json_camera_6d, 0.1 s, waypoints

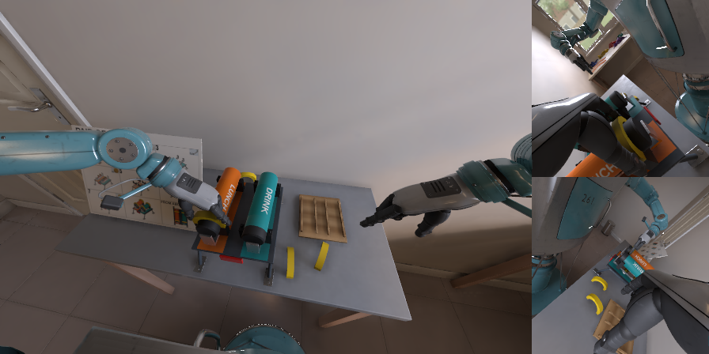R 259 103 363, 0 69 73, -98 -14 14, 63, tips 15 -6 125, 15 100 126, 6 44 74. L -134 101 429, 4 68 74, -99 -10 14, 57, tips 16 4 125, 16 -90 128, 6 -45 62. Base. Head 8 47. Camera 1327, 0 -69 -73
{"right": {"position": [0.259, 0.103, 0.363], "rotation": [-0.202, 0.713, -0.672, -0.979, -0.145, 0.141], "gripper": 0.063, "thumb": [0.015, -0.006, 0.125], "index": [0.015, 0.100, 0.126], "middle": [0.006, 0.044, 0.074]}, "left": {"position": [-0.134, 0.101, 0.429], "rotation": [-0.167, 0.729, -0.663, -0.985, -0.099, 0.140], "gripper": 0.057, "thumb": [0.016, 0.004, 0.125], "index": [0.016, -0.090, 0.128], "middle": [0.006, -0.045, 0.062]}, "base": [0.000, 0.000, 0.000], "head": [0.140, 0.812]}

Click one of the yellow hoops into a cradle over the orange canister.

{"right": {"position": [0.260, 0.103, 0.362], "rotation": [-0.202, 0.712, -0.672, -0.979, -0.145, 0.141], "gripper": 0.063, "thumb": [0.015, -0.006, 0.125], "index": [0.015, 0.099, 0.126], "middle": [0.006, 0.044, 0.074]}, "left": {"position": [-0.133, 0.102, 0.430], "rotation": [-0.168, 0.729, -0.663, -0.985, -0.101, 0.139], "gripper": 0.057, "thumb": [0.016, 0.006, 0.125], "index": [0.016, -0.089, 0.128], "middle": [0.006, -0.045, 0.062]}, "base": [0.000, 0.000, 0.000], "head": [0.140, 0.812]}
